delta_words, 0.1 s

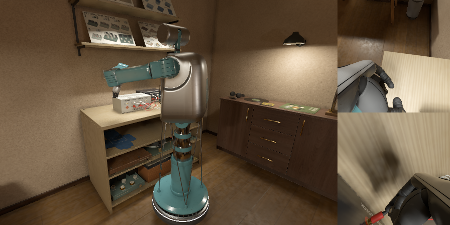R -94 399 1862, -82 52 23, 31 75 -59, 0, tips 21 44 80, 18 44 123, 7 43 75. L -402 249 1301, -20 68 70, 20 -67 71, 13, tips 17 -27 106, 18 -67 108, 7 -44 74. Base. Camera 1276, 0 29 96, 100 -1 0

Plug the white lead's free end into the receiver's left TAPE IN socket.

R left 3 tipaway 0t500501501i499505502m500500500 L right 0 open 1t499499500i500500500m500500500 B500500500
